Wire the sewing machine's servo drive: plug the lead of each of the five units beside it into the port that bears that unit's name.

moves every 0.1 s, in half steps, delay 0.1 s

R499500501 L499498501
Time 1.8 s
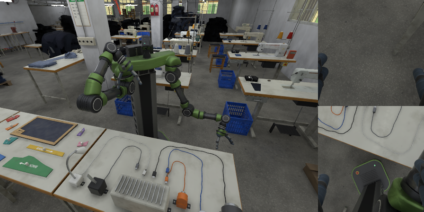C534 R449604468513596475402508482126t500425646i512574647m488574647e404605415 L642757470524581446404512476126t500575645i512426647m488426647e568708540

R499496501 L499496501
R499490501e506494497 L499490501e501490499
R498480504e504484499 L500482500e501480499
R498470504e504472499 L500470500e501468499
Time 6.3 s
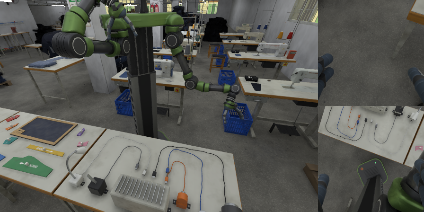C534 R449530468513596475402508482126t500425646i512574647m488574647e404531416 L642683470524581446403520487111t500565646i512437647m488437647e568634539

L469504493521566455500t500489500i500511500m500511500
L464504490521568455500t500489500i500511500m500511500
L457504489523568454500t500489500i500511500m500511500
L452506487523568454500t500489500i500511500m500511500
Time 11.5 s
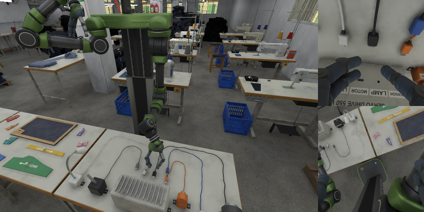C534 R381529484493596473414508551126t500425646i512574647m488574647e313531474 L490690376489583446598500479030t500524646i512477647m488477647e499645494

L500524497527500494500
L503534494537500493500
L503538494543500493500
L503540494544500492500
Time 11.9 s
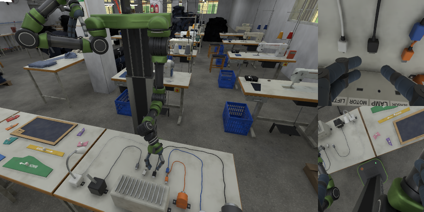C534 R381529484493596473414508551126t500425646i512574647m488574647e313531474 L490694376491590458598500479030t500524646i512477647m488477647e497644489

L502540496544500492500
L500540497543500490500
L501540499539500491500
L500538500527500494500
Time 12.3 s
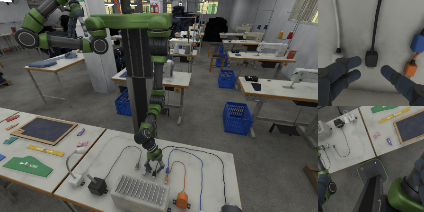C534 R381529484493596473414508551126t500425646i512574647m488574647e313531474 L490701375496598480598500479030t500524646i512477647m488477647e495642476

L501534501
L501522501
hold
hold
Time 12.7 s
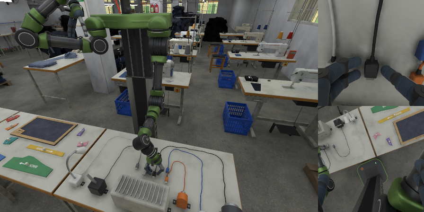C534 R381529484493596473414508551126t500425646i512574647m488574647e313531474 L490706375498599489598500479030t500524646i512477647m488477647e493639469

L501500501t500495500i500505500m500505500
hold
Lt500494500i500505500m500505500
L503500500t500494500i500505500m500505500
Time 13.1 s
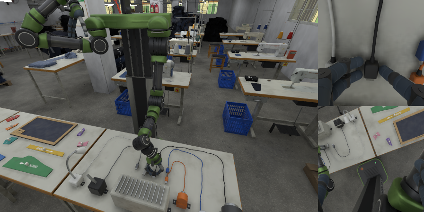C534 R381529484493596473414508551126t500425646i512574647m488574647e313531474 L490707375498599489598500479022t500520646i512481647m488481647e493639469

Lt500499500i500505500m500505500
Lt500493497i500506498m500506498
Lt500479490i500516493m500516493
Lt500466480i500525487m500525487
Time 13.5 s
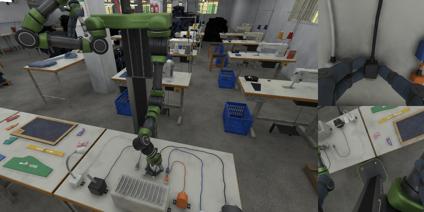C534 R381529484493596473414508551126t500425646i512574647m488574647e313531474 L490707375498599489598500479018t500518646i512483647m488483647e493639469

L501500501t500464477i500528485m500528485
Lt500466479i500529486m500528486
Li500529485
Lm500529485
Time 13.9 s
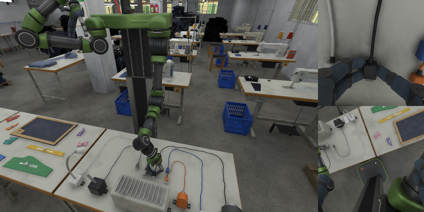C534 R381529484493596473414508551126t500425646i512574647m488574647e313531474 L490707375498599489598500479015t500515644i512483646m488483646e493639469

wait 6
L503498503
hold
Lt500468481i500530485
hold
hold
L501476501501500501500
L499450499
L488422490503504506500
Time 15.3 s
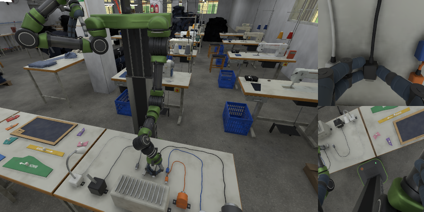C534 R381529484493596473414508551126t500425646i512574647m488574647e313531474 L491705375497599490598500479015t500515644i512483646m488483646e493639469

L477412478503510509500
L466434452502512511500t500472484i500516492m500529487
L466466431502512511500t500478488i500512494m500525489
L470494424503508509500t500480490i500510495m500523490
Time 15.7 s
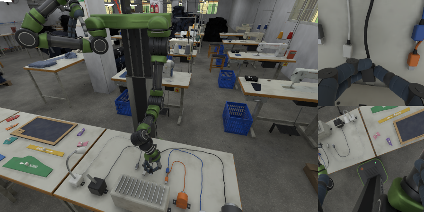C534 R381529484493596473414508551126t500425646i512574647m488574647e313531474 L487694371493599491597505475007t500511642i512493643m488481647e493638466

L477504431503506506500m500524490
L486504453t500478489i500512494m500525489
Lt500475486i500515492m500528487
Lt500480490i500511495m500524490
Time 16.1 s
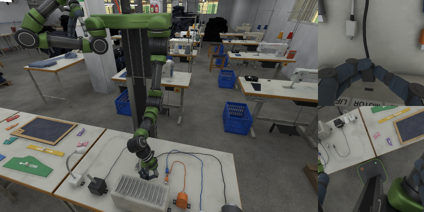C534 R381529483493596473414508551126t500425646i512574647m488574647e313531474 L483694360489599493595508471008t500511642i512493643m488480647e490633455

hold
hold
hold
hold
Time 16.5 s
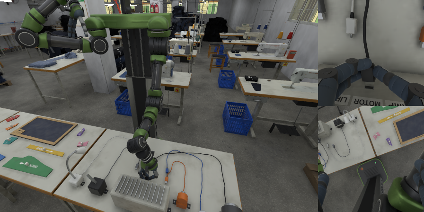C534 R381529484493596473414508551126t500425646i512574647m488574647e313531474 L483694360489599493595508471008t500511642i512493643m488480648e490632454

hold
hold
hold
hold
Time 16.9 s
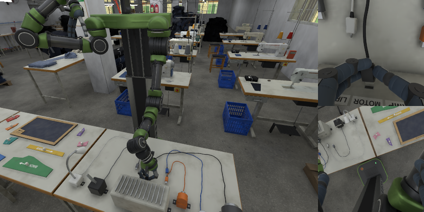C534 R381529484493596473414508551126t500425646i512574647m488574647e313531474 L483694360489599493595508471007t500511642i512493643m488480648e490632454

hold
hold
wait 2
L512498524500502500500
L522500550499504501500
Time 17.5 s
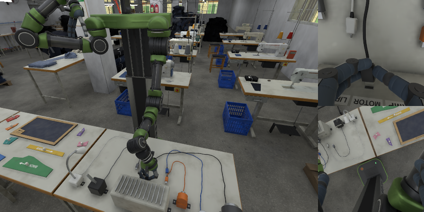C534 R381529484493596473414508551126t500425646i512574647m488574647e313531474 L483694360489599493595508471007t500510642i512493643m488480648e490632454

L538510574500510503500
L549522582500514503500
L548544572501516504500
L539560554503514503500
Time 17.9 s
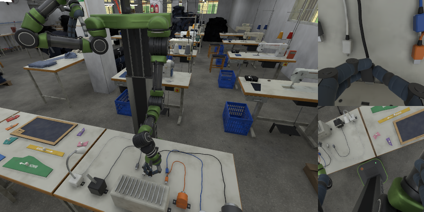C534 R381529484493596473414508551126t500425646i512574647m488574647e313531474 L488696370488599493594509466007t500510642i512493643m488480648e493637464

L526564531501510501500
L512556513m500525489
L505538506t500489495i500504498m500519492
Lt500504501i500492502m500506497
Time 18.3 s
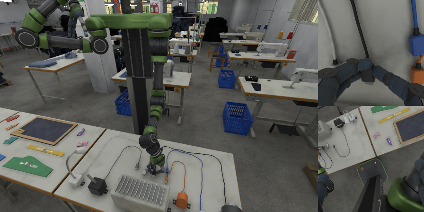C534 R381529484493596473414508551126t500425646i512574647m488574647e313531474 L492705375487599495592510461007t500510642i512493643m488480648e496640470

Lt500514503i500483503m500497498
L501500504t500516504i500481504m500495499
Lt500514503i500480504m500495499
Lt500506501i500482503
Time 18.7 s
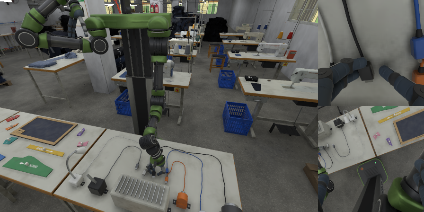C534 R381529484493596473414508551126t500425646i512574647m488574647e313531474 L492707375487599494592510461027t500523645i512484644m488473647e496640470

Li500484502
Lt500502500i500486502m500504498
Lt500503500i500488502m500506498
Lm500508498
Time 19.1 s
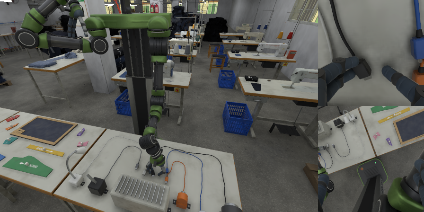C534 R381529484493596473414508551126t500425646i512574647m488574647e313531474 L492707376487599494592510461037t500525645i512473646m488469647e496640471

Li500492502m500509498
Lt500502501m500510498
Li500494502m500509498
Lt500501501i500495502m500509498
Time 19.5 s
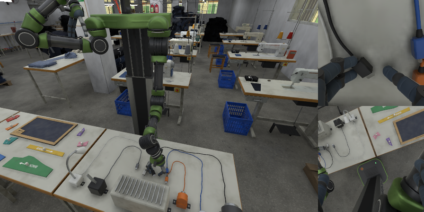C534 R381529484493596473414508551126t500425646i512574647m488574647e313531474 L492707376487599494592510461038t500527645i512471646m488472647e496640471

Li500496502m500509498
Li500497502
L501502501500498500500t500504501i500494502m500505499
L498500504500488500500m500503499
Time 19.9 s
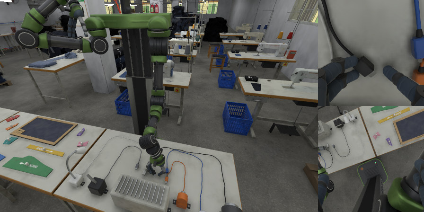C534 R381529484493596473414508551126t500425646i512574647m488574647e313531474 L492707376487599494592510461037t500527646i512472647m488475646e496640471

L496500507500476497500t500504500
L494498508500466494500m500502499
L494498508500458494500i500494501
L493498507500454494500t500499500m500501500
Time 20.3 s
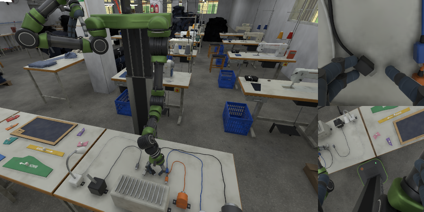C534 R381529484493596473414508551126t500425646i512574647m488574647e313531474 L491706376489599493596509473041t500531646i512471647m488475646e495640470

L494498505500454494500m500500499
L494498505500454494500i500495500m500499500
L494498505500454494500
L494498505500454494500
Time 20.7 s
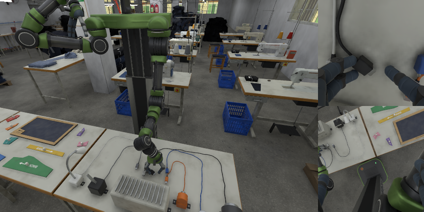C534 R381529484493596473414508551126t500425646i512574647m488574647e313531474 L490706377494599491600506498041t500530646i512470647m488474646e493639467

L494498505500454494500t500498499i500500499
L494500505500454494500t500490497i500508498m500506499
L494500505500452494500t500480493i500516496m500514497
L496502504500452494500t500472488i500523493m500521493
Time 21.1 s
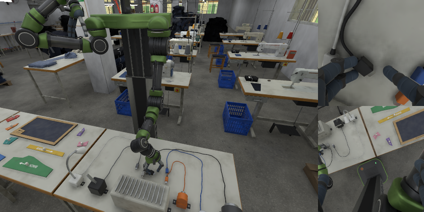C534 R381529484493596473414508551126t500425646i512574647m488574647e313531474 L489706378500599490597503523033t500525644i512474645m488475646e492637463

L497502503500458494500t500506502i500498501m500497501
L501502501502472496500t500514505i500492503m500492502
Lt500518507i500489504m500490503
Lt500509503i500490503m500493502
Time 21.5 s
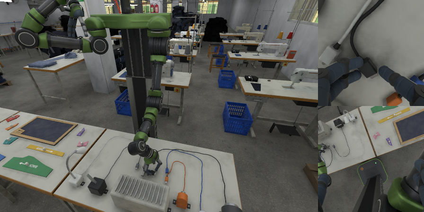C534 R381529484493596473414508551126t500425646i512574647m488574647e313531474 L488706378505599490590500543029t500524644i512480645m488477646e490635459

Lt500501500i500490503m500498500
Li500490503m500501500
L500502500i500490503
Lt500499500i500490503
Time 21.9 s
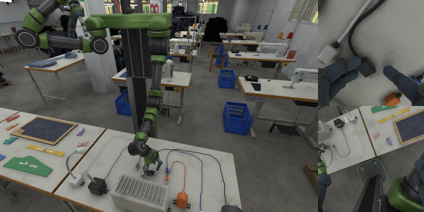C534 R381529484493596473414508551126t500425646i512574647m488574647e313531474 L489706378505599491590499544035t500527646i512477646m488473647e490635458

Li500489503
hold
L501504501500502500500
L503504500500514500500i500489503
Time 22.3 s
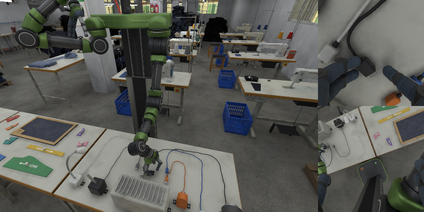C534 R381529484493596473414508551126t500425646i512574647m488574647e313531474 L489706378505599491590499544035t500527646i512476646m488474647e490635458

L504504502500528500500
L506504500500540500500i500489503
L507504502500546500500i500489502
L507504502500548500500
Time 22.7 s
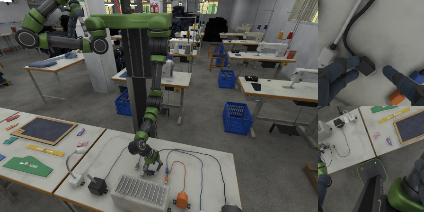C534 R381529484493596473414508551126t500425646i512574647m488574647e313531474 L489706377504599490595500532036t500527646i512474647m488474647e490636460

L507504502500548500500
L508504500500548500500i500493501
L510504502500548500500i500495501
L510506502501548499500i500497501
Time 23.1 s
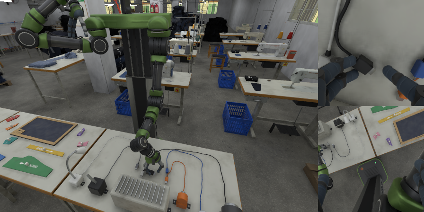C534 R381529484493596473414508551126t500425646i512574647m488574647e313531474 L490706377501599489600500507038t500527646i512469647m488474647e492638465

L510504502501548499500i500499501
L508504500501548499500i500501501m500501500
L508504500500550500500i500502501
L510504499499550499500i500503500m500502499
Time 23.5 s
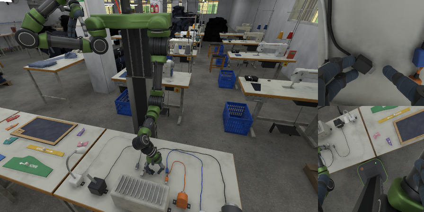C534 R381529484493596473414508551126t500425646i512574647m488574647e313531474 L490706376498599490598500482039t500527646i512468647m488474647e493639469

L510504499499548499500i500504500
L509504497499548499500i500505500
L507504496499548499500i500505500
L507504496499548499500i500505500
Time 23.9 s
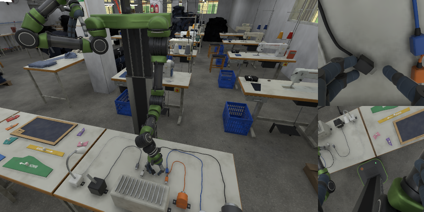C534 R381529484493596473414508551126t500425646i512574647m488574647e313531474 L491706376495599491590500457037t500527646i512471647m488475646e494641473

L507502496499546499500m500499501
L509492497499528499500i500504500
L506482500497506500500i500504500
L504478502493482501500
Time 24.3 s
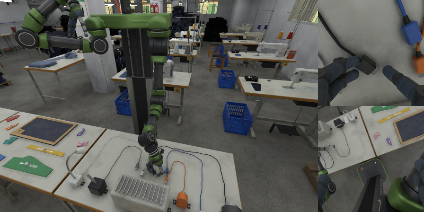C534 R381529484493596473414508551126t500425646i512574647m488574647e313531474 L492705375494599492580500440035t500527646i512475647m488474647e496642475

L503478503491466503500i500501500
L501482504491456503500
L500484506491452503500i500499500
L498486507491452503500
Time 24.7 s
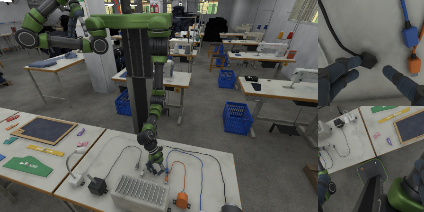C534 R381529484493596473414508551126t500425646i512574647m488574647e313531474 L492702375494599486589499455034t500527646i512477647m488474647e496642476

L497488508491452503500i500498500
L495492510491452503500i500498500
L495496513491450503500
L494498514491450503500
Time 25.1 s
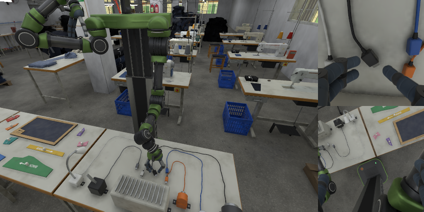C534 R381529484493596473414508551126t500425646i512574647m488574647e313531474 L491701376497598480598498480035t500527646i512475647m488474647e494642475

L494500514491454503500
L495500510494466503500
hold
L501498501499492501500
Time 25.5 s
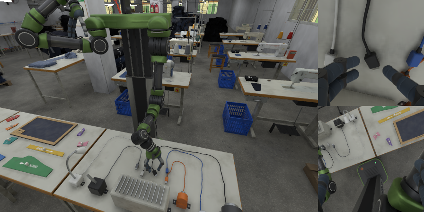C534 R381529484493596473414508551126t500425646i512574647m488574647e313531474 L490701378501597476600499503035t500527646i512475647m488474647e493641475

L501498501
hold
hold
L503502500503490500500t500497499i500502499m500503499
L503504500507480502500t500490497i500508498m500509498
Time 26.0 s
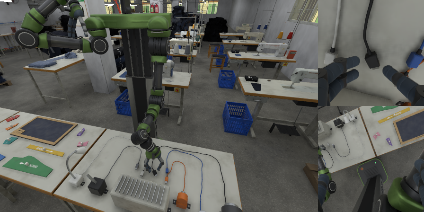C534 R381529484493596473414508551126t500425646i512574647m488574647e313531474 L490701378501597476600500505035t500527646i512475647m488474647e493641474

L503506497508472503500t500496499i500503499m500504499
L503506497511468503500t500489497i500509498m500509498
L503506497511466503500t500504502i500498501m500497501
L503506500511466503500
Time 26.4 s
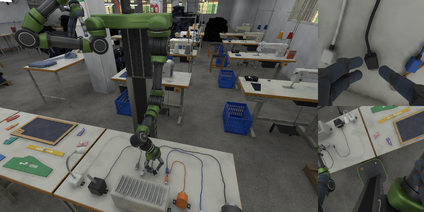C534 R381529484493596473414508551126t500425646i512574647m488574647e313531474 L490702377503598480598500518023t500520644i512480645m488480646e492640469

L503506500511466503500
L503508500511468503500
L503512500510472502500
L501516499508476503500
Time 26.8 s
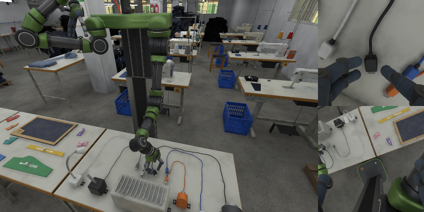C534 R381529484493596473414508551126t500425646i512574647m488574647e313531474 L491703377505599487593500536029t500524646i512478646m488477647e491637462

L501518501504484502500
L501520501
hold
hold
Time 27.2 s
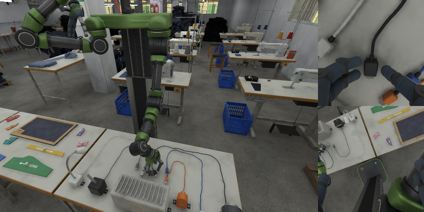C534 R381529484493596473414508551126t500425646i512574647m488574647e313531474 L490706377505599491589500545030t500524646i512478646m488477647e491635458

hold
Lt500495500i500504500m500504500
L501500501t500494500m500505500
Li500504500m500505500
